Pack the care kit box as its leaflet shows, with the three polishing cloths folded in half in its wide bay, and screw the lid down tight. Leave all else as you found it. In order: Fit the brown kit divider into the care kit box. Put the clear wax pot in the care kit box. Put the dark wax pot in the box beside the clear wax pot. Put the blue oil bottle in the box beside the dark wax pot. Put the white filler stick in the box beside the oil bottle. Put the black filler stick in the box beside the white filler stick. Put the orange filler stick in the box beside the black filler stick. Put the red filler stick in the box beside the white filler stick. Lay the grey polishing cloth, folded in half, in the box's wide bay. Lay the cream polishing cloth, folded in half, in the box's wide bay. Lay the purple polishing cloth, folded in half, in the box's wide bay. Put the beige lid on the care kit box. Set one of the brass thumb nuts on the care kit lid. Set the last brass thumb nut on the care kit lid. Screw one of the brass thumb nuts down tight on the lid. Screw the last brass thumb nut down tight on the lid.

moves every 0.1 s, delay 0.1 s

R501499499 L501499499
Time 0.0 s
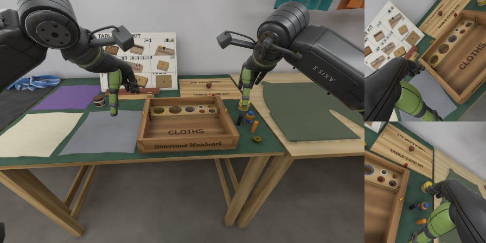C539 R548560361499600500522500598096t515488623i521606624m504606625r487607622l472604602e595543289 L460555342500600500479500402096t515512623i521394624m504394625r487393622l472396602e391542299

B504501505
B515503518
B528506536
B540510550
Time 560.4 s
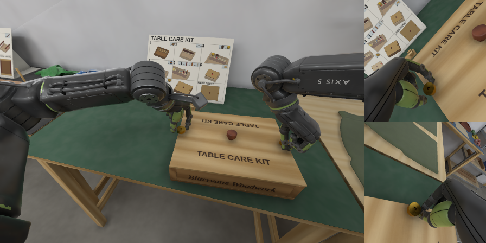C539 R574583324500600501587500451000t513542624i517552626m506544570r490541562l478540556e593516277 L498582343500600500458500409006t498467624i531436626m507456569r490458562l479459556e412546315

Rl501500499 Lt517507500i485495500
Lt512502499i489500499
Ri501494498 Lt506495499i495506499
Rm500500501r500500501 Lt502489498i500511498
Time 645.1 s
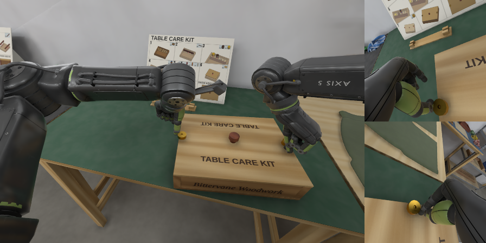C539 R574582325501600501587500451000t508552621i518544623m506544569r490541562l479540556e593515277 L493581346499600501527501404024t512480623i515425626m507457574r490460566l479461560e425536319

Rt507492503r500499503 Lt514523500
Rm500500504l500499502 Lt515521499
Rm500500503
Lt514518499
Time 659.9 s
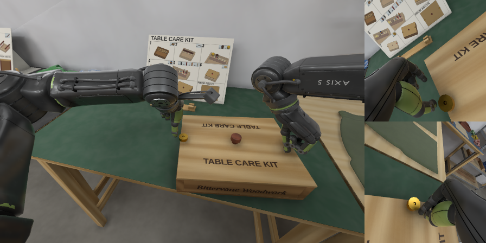C539 R574584324500600500587500451000t507547622i518545623m506543574r490540566l479539560e593516276 L495583345499600501492501400026t515482624i515425625m506457575r490460566l479461560e417541317

R501485499500495500500t506482502i498520501 L499495499
R501493500500490500500i499508499 L499494499
R501498500500486500500 L500493499
R501498500500484500500t501499500 L500493499
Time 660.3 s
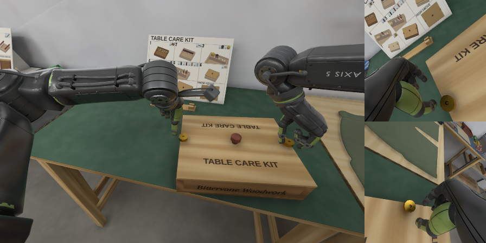C539 R574578324500600500591500458017t514525624i515569626m506544574r490540566l479539560e593514274 L494581345499600501491501400026t515482624i515425625m506457575r490460566l479461560e417540317

R501498500500483500500 L500492499e499493498
R501498500500482500500 L500492498
R501498500500483500500 L500493497500499500500
R502498501500483500500 L501494497
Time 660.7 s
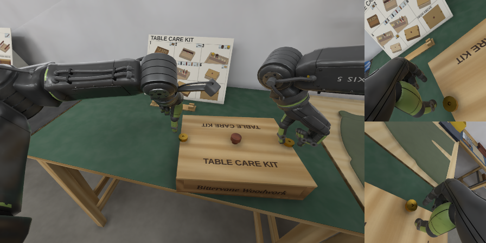C539 R575578324500600500599500483018t515524624i515570626m506544574r490540566l479539560e596513271 L494578345499600501491501400026t515482624i515425625m506457575r490460566l479461560e417537316

R502498501500483500500 L501496497500498500500
R501498500500483500500 L501497497500497500500
R501499500500483500500e509498490 L502497496500497500500
R501499500500483501500 L502498496500497500500
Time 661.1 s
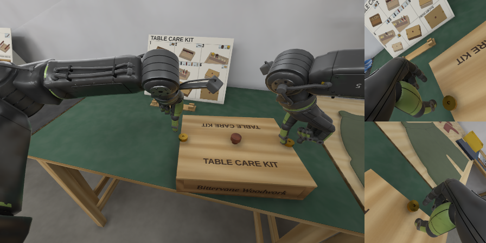C539 R575577325500600500600500509018t515524624i515570626m506544574r490540566l479539560e600513268 L495576344499600501494501400026t515482624i515425625m506457575r490460566l479461560e418536316

R501499501500482501500 L502498496500497500500
R501498501501483500500 L502499496500498500500
R501498500501483500500 L502498496500498500500
R501499500500483500500 L501498495500497500500
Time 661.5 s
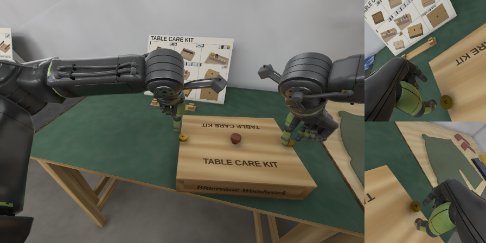C539 R576577326500600500594500535018t515524624i515570626m506544574r490540566l479539560e605514263 L496576343499600501499501400026t515482624i515425625m506457575r490460566l479461560e420536317

R501499500500483500500 L501498495500497499500
R501499501500483500500 L502499496500497499500
R501498501500483500500 L502499496500497500500
R501499501500483500500 L501499496500497500500
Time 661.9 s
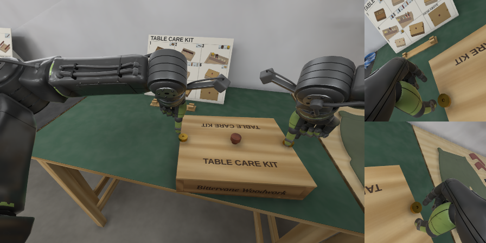C539 R576577326500600500581500559018t515524624i515570626m506544574r490540566l479539560e610516258 L496576341500600501503501400026t515482624i515425625m506457575r490460566l479461560e421535317

R501499500500483500500 L501498496500498500500
R501498500500483500500e512506486 L502498496500498500500
R501498500500483501500 L502498496500497500500
R501499501500483501500 L501498496500497500500
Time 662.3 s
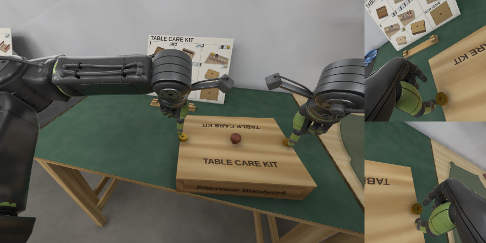C539 R577577327500600500563500578018t515524624i515570626m506544574r490540566l479539560e615519253 L497575340500600500507500400026t515482624i515425625m506457575r490460566l479461560e423534318

R501499501500482500500 L501498496500497500500
R501499500500483500500 L501499496499497500500
R501498500500483500500 L501499496e504494499
R501498501500483500500 L501498496500498500500e503491498
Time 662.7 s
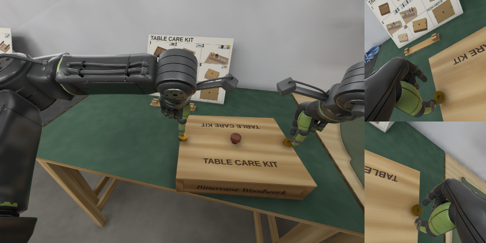C539 R578576327500600500540500592018t515524624i515570626m506544574r490540566l479539560e620523248 L498575338500600500512500401026t515482624i515425625m506457575r490460566l479461560e425533318

R500498501500483500500 L501498496500497500500e504490498
R500499500500484501500 L501499496500497500500e503492498
R501499500500485501500 L500499496500497500500e503495499
R500499500500487500500 L500498496e503497500
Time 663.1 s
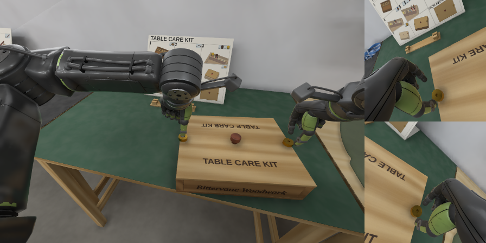C539 R578576328500600499515501599018t515524624i515570626m506544574r490540566l479539560e624527244 L499575337500600499516500401026t515482624i515425625m506457575r490460566l479461560e427530317

R500498501500489500500 L501498497500499500500e502495499
R500498500500490500500 L500499498500498500500e502493498
R500499499500492500500 L500499498e501492497
R499499500501494500500 Le501492497
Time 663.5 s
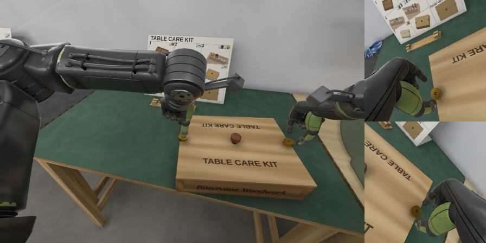C539 R579576328500600499497501600018t515524624i515570626m506544574r490540566l479539560e625529242 L499574336499600499518499402026t515482624i515425625m506457575r490460566l479461560e428527317

R499499500500495500500 L499499498500499499500
R499498500500496500500
L499499499
R499499499
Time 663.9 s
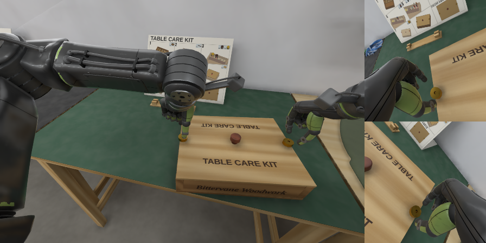C539 R579576329500600500489500599018t515524624i515570626m506544574r490540566l479539560e626531242 L499575335500600499520499402026t515482624i515425625m506457575r490460566l479461560e428525316

hold
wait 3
L497499499
hold
hold
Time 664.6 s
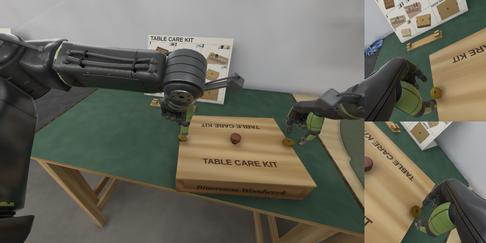C539 R579576329500600500488500599018t515524624i515570626m506544574r490540566l479539560e626531242 L499574335500600499520499402026t515482624i515425625m506457575r490460566l479461560e428525316

hold
Lt500501500i500498500
Lt500507501i501491501m499499511
Lt500518501i504483501m498486534
Lt500525500i505476500m499463547
Lt500524497i506479498m501442538
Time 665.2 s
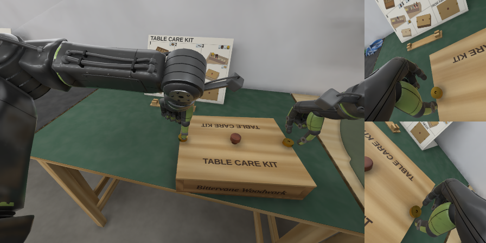C539 R579576329500600500488500599018t515524624i515570626m506544574r490540566l479539560e626531242 L499574335500600499520499402038t515489625i516416626m506456588r490460566l479461560e428525316

Lt500515497i505487497m502455518
Lm501473502
Li502497499m500488499
hold
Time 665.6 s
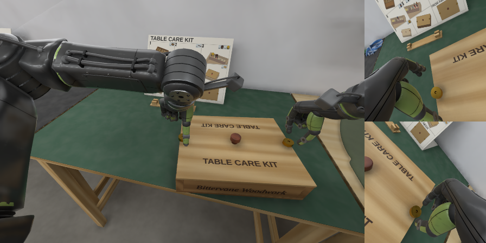C539 R579576329500600500488500599018t515524624i515570626m506544574r490540566l479539560e626531242 L499574335500600499520499402096t515512623i523398625m506401625r490460566l479461560e428525316

hold
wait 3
Rt500498501i500504501m500500503
Rt500488502i502514502m499501517
Rt500476501i504525501m498519539
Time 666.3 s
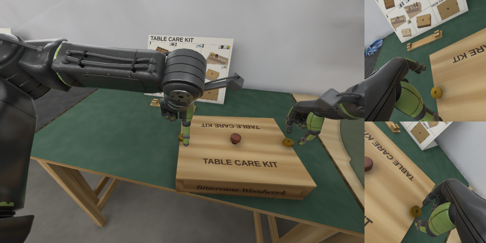C539 R579576329500600500488500599019t515523625i515570626m506543575r490540566l479539560e626531242 L499574335500600499520499402096t515512623i523396625m506394625r490460566l479461560e428525316

Rt500470498i504529498m499551546
Rt500475497i505522497m500555534
Ri505512497m502539514
Rm502522501
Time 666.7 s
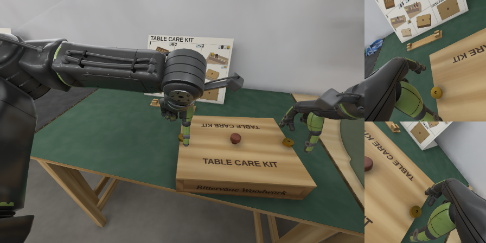C539 R579576329500600500488500599084t515494625i520601626m504584625r490540566l479539560e626531242 L499574335500600499520499402096t515512623i523396625m506394625r490460566l479461560e428525316

hold
hold
hold
hold
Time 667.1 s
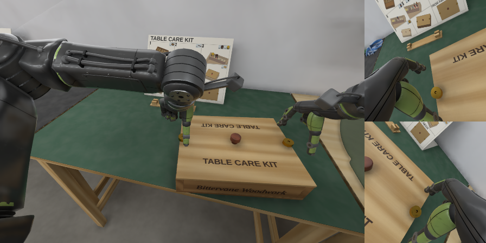C539 R579576329500600500488500599096t515488623i523603625m506606626r490540566l479539560e626531242 L499574335500600499520499402096t515512623i523396625m506394625r490460566l479461560e428525316

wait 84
Rt500506501i501498500m500497499 L499500500t500494502i500503501m500504501
R499500500t500516501i501489500m500488499 Lt500483502i500512501m500513501
R499501500m500488500 L499501499m500513500
R499502500t500512500i500493499m500487500 L499503499i500509499m500511499
R498502500t500512500i500492499m500487500 L499504499t500493499i500508499m500511499
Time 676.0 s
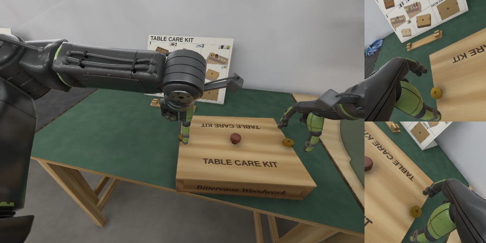C539 R579576329500600500488500599079t515501624i524593626m506597625r490540566l479539560e626531242 L499575335500600499520499402078t515499625i523406626m506405626r490460566l479461560e428526316

R498502500t500515500i500489500m500488500 L499503499t500490499i500510499m500512500
R498502500t500514500i500488500m500488500 L500503499501500500500t500489500i500512500m500512501
R498502500t500504500i500488500m500488500 L500504500t500488500i500512500m500512500
R499503501t500502500i500495500m500495500 L499504500t500497500i500502500m500501500l500500499
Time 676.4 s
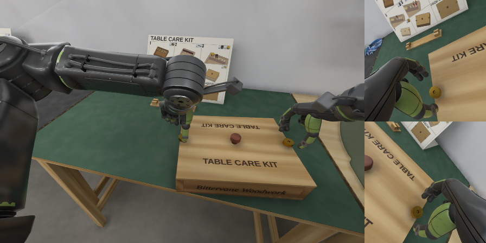C539 R578578329500600500488500599051t515516624i524582625m506582625r490540566l479539560e626531243 L499577335500600500520500402055t515488624i523417625m506418625r490460566l479461560e428527316

R499503501t500502500i500495500m500495500 L499503499t501493499i500503500m500503499r500500498l500500498
R498502500 L499503499t500498500i500503500m500503500r500499500l501500500
R498502499i500497500 L499503499t500498500i500503500m500504500r500500499l501500500
R499502499t501509498i499493499m500494499r500500498l500501498 L499504499i500503500m500503500r500500501
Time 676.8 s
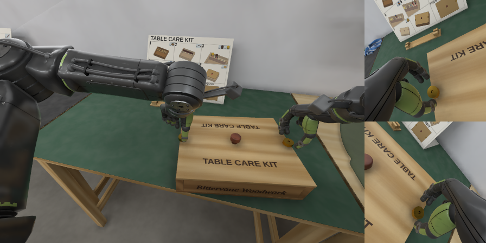C539 R578580330500600500488500599040t515519624i524575625m506574625r490540566l479539560e626532243 L499579335500600500520500402042t515480624i523423625m506424625r490460565l479461559e428528317

R499502500t500501500i500499500m500500501r499500500l500501500 L499504499t500497500
R499503500t500499500i500501500m500501500 L499503500t500501500i501500500m501500500
R499503499r500500501l500500501 L499503500t500496500i500502500m500502500
R500502499m500501500 L499503499t500501500i500501500m500500501
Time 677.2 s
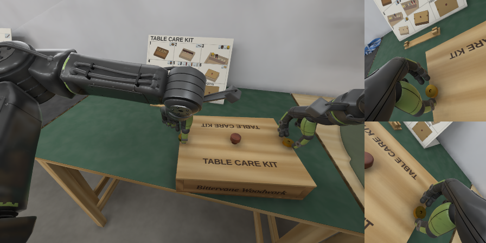C539 R578581330500600500488500599035t515522624i524572625m506572625r490540566l479540559e626532244 L499581335500600500520500402038t515479624i523426625m506426625r490460566l479461559e428528317

R500502499 L499503499
R499502499 L499503499i500499500m500499500
L499502499
R499500499 L499501499
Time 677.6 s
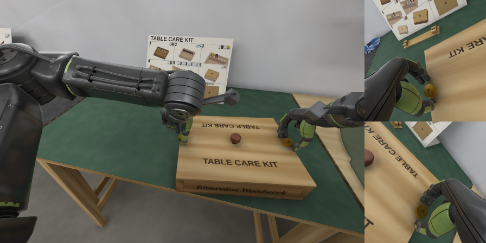C539 R578583330500600500488500599038t515520624i524573625m506574625r490540566l479539559e626533243 L499583335500600500520500402038t515480624i524427625m506426626r490460566l479461559e428529318

R499500499
hold
hold
L500499500
R499499499
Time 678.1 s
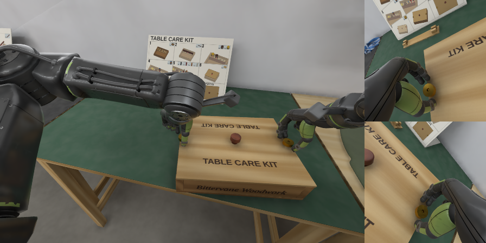C539 R578583330500600500488500599038t515520624i524573625m506574625r490540566l479539559e626533244 L499583335500600500520500402039t515480624i524426625m506426625r490460566l479461559e428530318

L500499499
R499498499 L500499499
L500499499
hold
